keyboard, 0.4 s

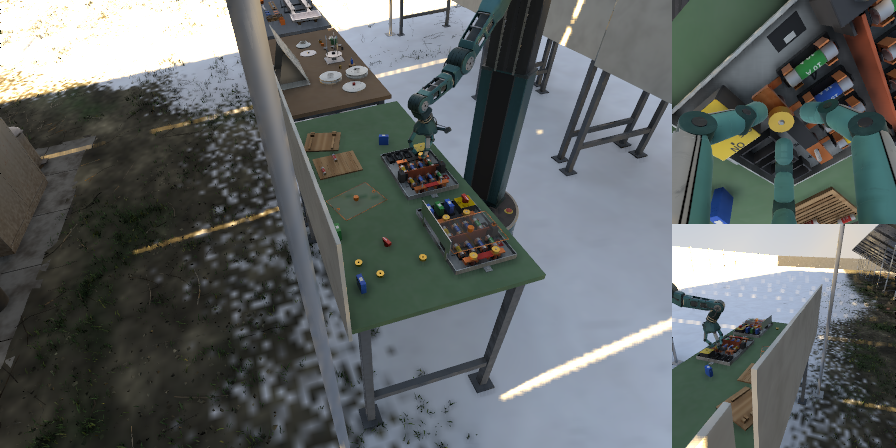R 282 981 1443, -11 99 -10, -78 -15 -61, 36, tips 0 -26 152, 22 13 152, -23 13 152. Base. Camera 1890, -6 69 72, 100 9 0

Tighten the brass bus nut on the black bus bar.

> f1 q50
